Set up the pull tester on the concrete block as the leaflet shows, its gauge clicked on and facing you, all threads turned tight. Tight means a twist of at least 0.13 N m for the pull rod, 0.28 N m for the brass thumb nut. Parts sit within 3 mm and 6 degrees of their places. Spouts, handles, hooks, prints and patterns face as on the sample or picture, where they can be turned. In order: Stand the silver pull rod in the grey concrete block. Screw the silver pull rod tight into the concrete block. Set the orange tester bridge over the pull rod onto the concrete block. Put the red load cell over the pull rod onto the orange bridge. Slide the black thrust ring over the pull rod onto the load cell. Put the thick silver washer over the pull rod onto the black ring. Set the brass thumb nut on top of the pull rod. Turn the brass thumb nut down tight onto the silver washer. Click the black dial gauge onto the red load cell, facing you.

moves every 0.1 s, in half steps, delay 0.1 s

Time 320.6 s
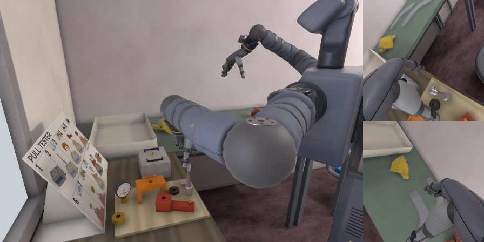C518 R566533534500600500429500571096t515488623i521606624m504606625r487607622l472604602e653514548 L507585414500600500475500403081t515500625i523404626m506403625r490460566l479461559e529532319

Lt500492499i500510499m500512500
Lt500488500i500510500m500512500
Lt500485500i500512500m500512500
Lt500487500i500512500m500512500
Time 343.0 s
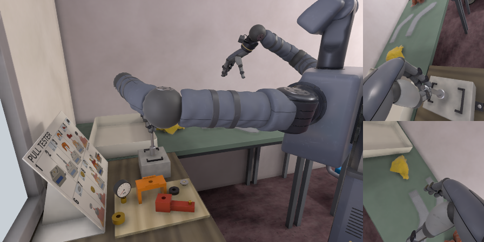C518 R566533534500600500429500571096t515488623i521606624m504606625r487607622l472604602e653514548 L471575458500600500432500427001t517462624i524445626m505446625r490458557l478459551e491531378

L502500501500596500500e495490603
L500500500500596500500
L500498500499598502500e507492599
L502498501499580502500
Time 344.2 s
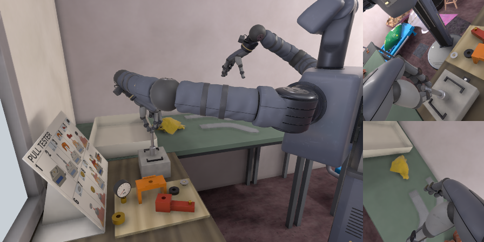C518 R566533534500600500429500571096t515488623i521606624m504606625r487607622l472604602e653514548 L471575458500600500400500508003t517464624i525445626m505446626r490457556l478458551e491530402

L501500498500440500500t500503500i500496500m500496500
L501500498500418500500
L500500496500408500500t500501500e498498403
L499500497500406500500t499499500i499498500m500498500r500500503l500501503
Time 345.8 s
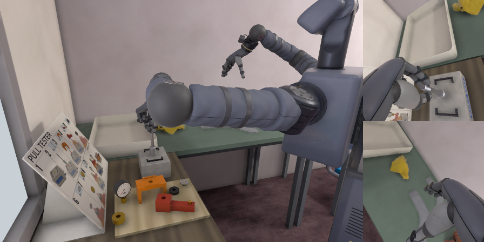C518 R566533534500600500429500571096t515488623i521606624m504606625r487607622l472604602e653514548 L472576458501600500576500435011t515466624i524440626m506440626r490459564l478461559e496524361

L499498502500406500500r500501501
L501500503500404500500e485472584
L499500502498404499500
L499500502498404499500r500500501
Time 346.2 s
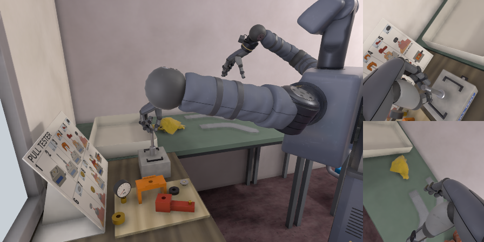C518 R566533534500600500429500571096t515488623i521606624m504606625r487607622l472604602e653514548 L471575458500600501600500498011t515466624i524440626m506440626r490460565l478461559e493518376

L501500503498418499500e497484582
L501500503498454499500
hold
hold
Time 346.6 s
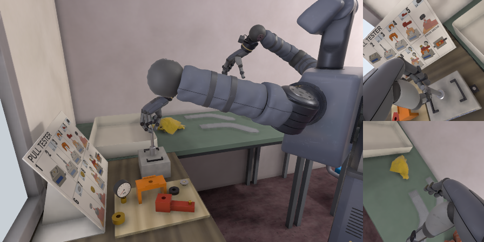C518 R566533535500600500429500571096t515488623i521606624m504606625r487607622l472604602e653514548 L471575458500600500594500535011t515466624i524440626m506440626r490460566l478461559e493516387

L501500498
hold
Lt500498500i500504500m500503500
L500500500500502500500t500495500i500507500m500506500
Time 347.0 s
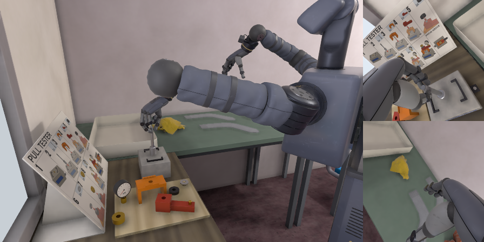C518 R566533534500600500429500571096t515488623i521606624m504606625r487607622l472604602e653514548 L471575458500600500594500535010t515466624i524440626m506441626r490460566l478461559e493516387

L500500500500506500500
L501500498500514500500t500497500i500503499m500500499
L501500498500522500500t500495498i499504498m499503498
L500500500500548500500t501489496i498507497m499506497r500500497l501499498
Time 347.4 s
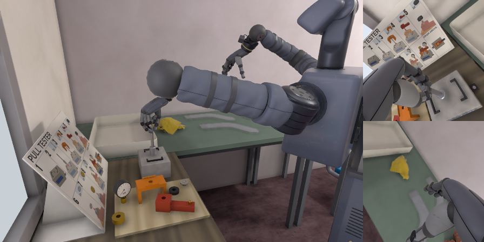C518 R566533534500600500429500571096t515488623i521606624m504606625r487607622l472604602e653514548 L471575458500600500597500526005t516463625i524443626m506443625r490460566l478461559e493517384

L501500498500576500500t501488495
L501500498500592500500r500500497l501499497e509518414
L501500498500596500500t500489496i499507497r500500497
L501498498500596500500t498488496i498509497m500505498r500500497l500500498
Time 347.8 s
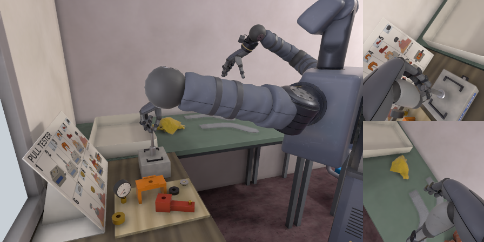C518 R566533534500600500429500571096t515488623i521606624m504606625r487607622l472604602e653514548 L471576458500600499594499465002t517462624i524444626m506446625r490459563l479460556e494521368

L501498498503596499500t498486495l500500498
L499498497503592499500i498509497m500506497r500500497l500500498e515518450
L500500500502588501500l500499498
L500500500500584500500i498510496r500499497l500499498
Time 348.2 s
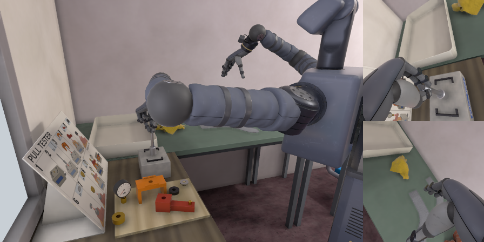C518 R566532534500600500429500571096t515488623i521606624m504606625r487607622l472604602e653514548 L471576458500600500551500414001t517461624i524445626m506446625r490460559l479460554e497525358

L500498500500584500500
L500498500500586500500t497486495r500499498l500499498
L500500500500590500500
L500500500500594500500
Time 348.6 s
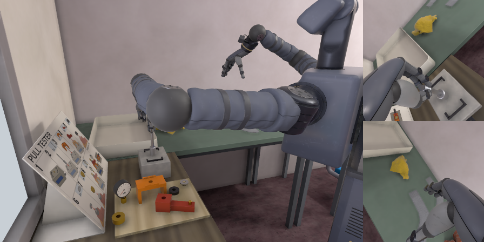C518 R566533534500600500429500571096t515488623i521606624m504606625r487607622l472604602e653514548 L471576458500600499491499400001t517462624i525445626m506446625r490459557l478458552e495528361

L500498500500598500500i497508497r499499499
L500500500500598500500
L500500500500598500500
L500498500500596500500
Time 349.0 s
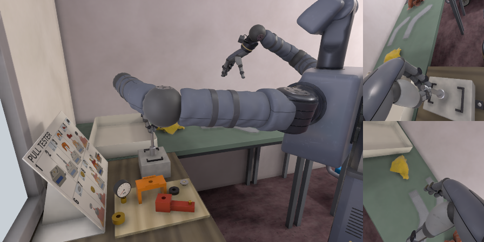C518 R566533534500600500429500571096t515488623i521606624m504606625r487607622l472604602e653514548 L470576458500600500428500431001t517461624i524445626m506445625r490458556l478458551e491530377

L502500501500596500500e494494600
L502500501500596500500
L502498501497598501500e507492601
L502498501497586501500t496486495m500505498r500499499
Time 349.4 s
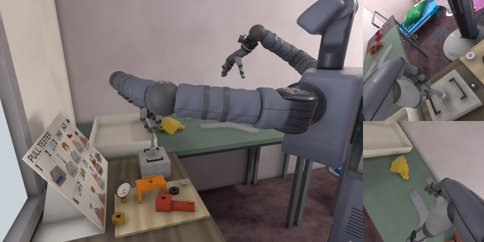C518 R566533534500600500429500571096t515488623i521606624m504606625r487607622l472604602e653514548 L470576458500600500400500494001t517462624i524445626m506446625r490458556l478458551e491530398

L502498501498550499500
hold
L501498498499502502500
hold
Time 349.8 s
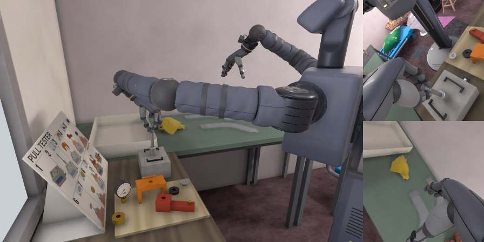C518 R566533534500600500429500571096t515488623i521606624m504606625r487607622l472604602e653514548 L470576458501600500401501516002t516462624i524445626m505446625r490457556l478458551e492530404

hold
L501498498499496502500t497490496i499506498m500503498
L501498498499490502500t499498500i500501500m500501500
L501498498499478502500t500501500i500499500m500499500e496496481
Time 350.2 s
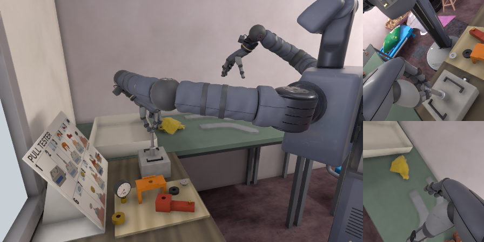C518 R566533534500600500429500571096t515488623i521606624m504606625r487607622l472604602e653514548 L470576458501600500401501513002t516462624i524445626m505445625r490457556l478458551e492530403

L503498499499464502500t500502500i500497500m500498500
L501500498500440500500t500503500i500496500m500496500
L501500498500418500500e496500415
L499500497502406501500m500498500
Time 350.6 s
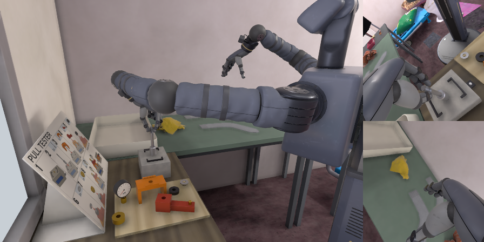C518 R566533534500600500429500571096t515488623i521606624m504606625r487607622l472604602e653514548 L471576458500600499404500472009t516466625i524441626m505442625r490457556l478458551e491530392

L501498498502404501500i500498500m500499500r500502502l500501502
L501498498502404501500m501499500r500501504e511494397
L501500498500404500500i500500499r500503505l501502506
L501500498500404500500r500501506l501501503
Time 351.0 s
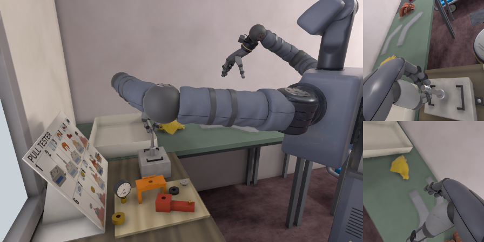C518 R566532534500600500429500571096t515488623i521606624m504606625r487607622l472604602e653515547 L471576458500600499445499417011t516466625i524440626m506441625r490459559l478459554e492529372

L503500499502406501500t499500500
L503498499502410501500r500500504l500500502
L503500499502412501500e516488457
L502500501500414500500r500500502
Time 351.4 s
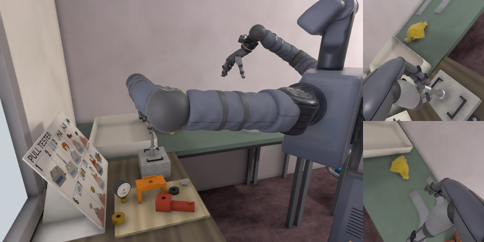C518 R566532534500600500429500571096t515488623i521606624m504606625r487607622l472604602e653514548 L471576457500600499509500400011t515466625i524440625m506440625r490460564l478460557e496528358

L502500501500416500500l500500502
L502500501500416500500r500500501
L501498503500414500500e496480518
L499500502500412500500l501501501
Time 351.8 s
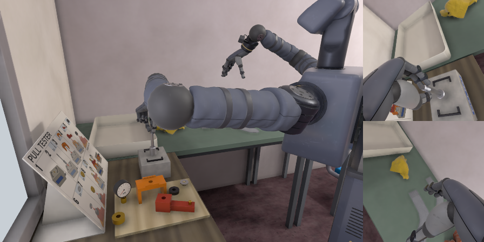C518 R566533534500600500429500571096t515488623i521606624m504606625r487607622l472604602e653514548 L471576458500600499565499424011t515466625i524440625m506440626r490460566l478460559e497525359

L499498502500408500500
L499500502500406500500e486470572
L501500503499404502500
L499498502499404502500
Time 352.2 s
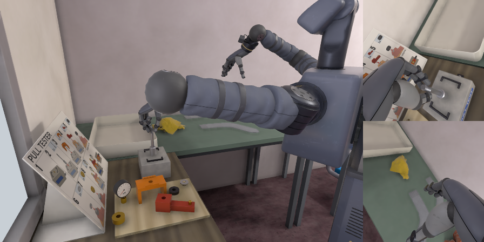C518 R566533534500600500429500571096t515488623i521606624m504606625r487607622l472604602e653514548 L471576458500600500598500481011t515466625i524440625m506440626r490460566l479461560e494519372

L499500502498404499500e492478593
L499500502498418499500
L502500501498454499500
hold
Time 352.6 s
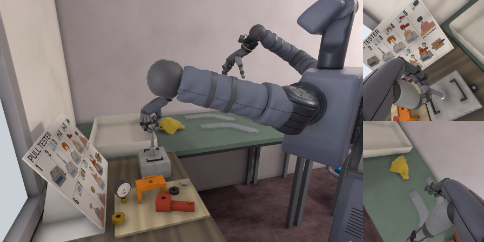C518 R566533535500600500429500571096t515488623i521606624m504606625r487607622l472604602e653514548 L471576458500600500594501535011t515466625i524440625m506440626r490460566l479461560e493516387

L501500498
hold
L499500502500502500500t500494500i500504501m500505500
L499500502500506500500
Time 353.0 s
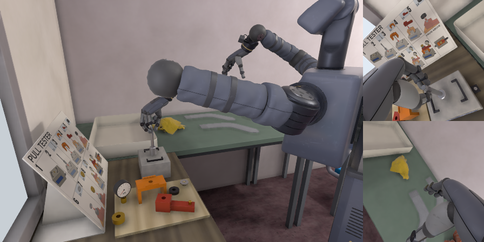C518 R566533534500600500429500571096t515488623i521606624m504606625r487607622l472604602e653514548 L471576458500600500594500535010t515466625i524441625m506441626r490460566l479461560e493516387

L500500500500510500500t500494500i500505500m500506500
L501500498500516500500t500499499i499507499m500501499
L501500498501534498500t501492497i499504498m500504497l500500499
L500502500501562498500t501486495i498506497m499506496r500500497l500500498e504506439
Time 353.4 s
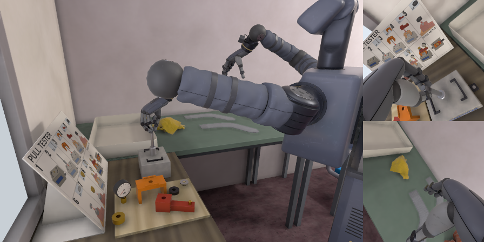C518 R566533534500600500429500571096t515488623i521606624m504606625r487607622l472604602e653514548 L471576458500600500598500521005t515464625i524445626m506443626r490460566l479461560e493517383

L501500498500586500500t501482494i498507497m499508497l501500497
L501498496502594501500t500487496i499506498m500505498r500500497
L499500497502596501500t499487496m500505498r500500497l501499497
L498500499500596500500t498487495i498508497m500506497r500500497e516522429
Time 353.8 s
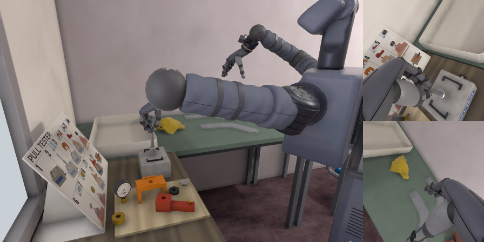C518 R566532534500600500429500571096t515488623i521606624m504606625r487607622l472604602e653514548 L471576458500600500590500457002t517461625i525444626m506445625r490460563l479461556e495522366

L498500499500594500500t498485494i497509497l500500498
L498500499500590500500t498484494r500500497l500500498
L498500499503586499500m500506497l500500498
L498500499503584499500t497485494r500499497l500499498
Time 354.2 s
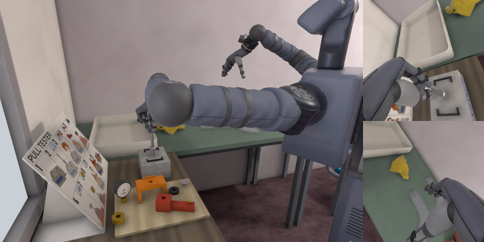C518 R566533534500600500429500571096t515488623i521606624m504606625r487607622l472604602e653514548 L471576458501600500544499410001t517461624i524444626m505445625r490460559l479460554e497526357

L498500499500584500500
L499500502499588502500
L499500502500594500500t496485494i498509496r500499499l500499499
L499500502500598500500
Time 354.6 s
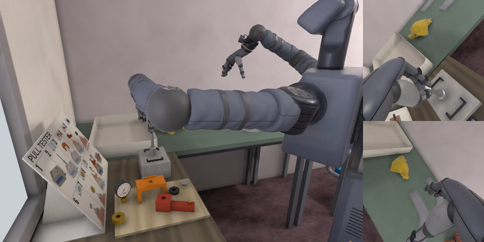C518 R566532534500600500429500571096t515488623i521606624m504606625r487607622l472604602e653514548 L471576457500600500482500402001t517461624i524444626m505445625r490459557l478459552e495529362

L499500502500598500500
L499500502500598500500r500499499l500499499
L501500503500598500500
L501500503500598500500e492494602
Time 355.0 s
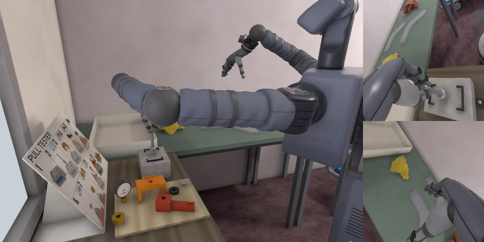C518 R566533534500600500429500571096t515488623i521606624m504606625r487607622l472604602e653514548 L470576458500600501422501437001t516461624i524444625m505445625r490458556l478458551e491531379

L501500503497598501500t496485494r499499499
L501500503497598501500e505490607
L502500501497596501500
L502498501497570501500
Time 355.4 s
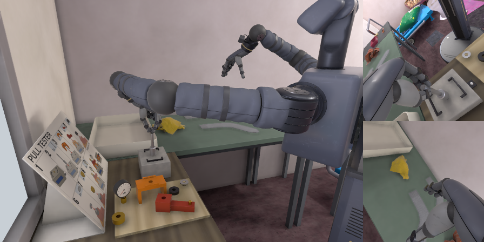C518 R566533534500600500429500571096t515488623i521606624m504606625r487607622l472604602e653514548 L470576458500600502400500502001t516461624i524444625m505445625r490457556l478458551e491529400

L502498501496532500500t495485494
hold
L503498499497502501500t495486494i498508497
Lt495489496i499506498m500504498
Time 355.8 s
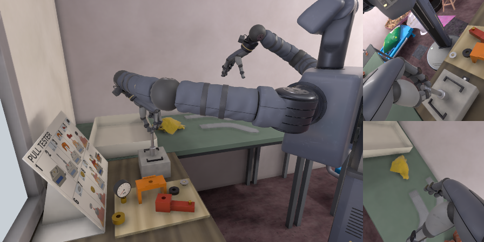C518 R566533534500600500429500571096t515488623i521606624m504606625r487607622l472604602e653514548 L470576458501600500401501516001t515461624i524445625m505445625r490457556l478458551e492529404

L503498499499498502500t498495498i499503499m500502499
L503498499499494502500t501500500i500499500m500499500
L503498499500482500500t501501500i500498500m500498500
L502498501498470499500t501502500i500496500m500497500
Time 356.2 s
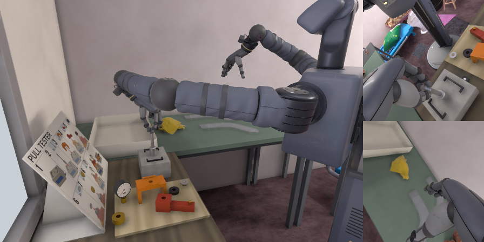C518 R566533534500600500429500571096t515488623i521606624m504606625r487607622l472604602e653514548 L470576458500600500401500510005t516464625i524443625m505444625r490457556l478458551e492530402

L501500498500448500500t500502500m500497500e495494451
L501500498500424500500
L500500496500408500500t500501499
L500498496500404500500
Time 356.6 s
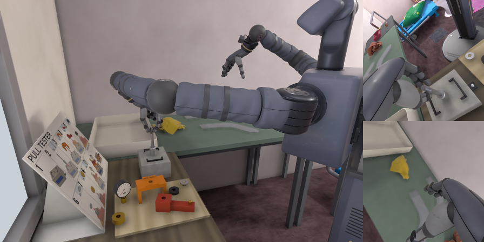C518 R566533534500600500429500571096t515488623i521606624m504606625r487607622l472604602e653515547 L471576458500600499408500461010t516466625i524441625m505441625r490457556l478458551e490529388

L501498498502404501500r500501502l500501501e506498400
L503498499502406501500r500501504l501502503
L503500499502406501500m501500500r501503504l501502506
L501500498500404500500t499500501m501499500r500501506l501501504e522494420
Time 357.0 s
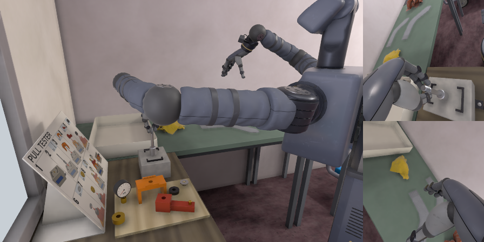C518 R566533534500600500429500571096t515488623i521606624m504606625r487607622l472604602e653514548 L471576458500600499455499411010t516466624i524440625m506441625r490459559l478460554e493529368

L501500498500406500500r500501503
L502500501502412501500r500500503l500500502
L504500501502414501500r500500502
L502498501500416500500r500500502e510486480
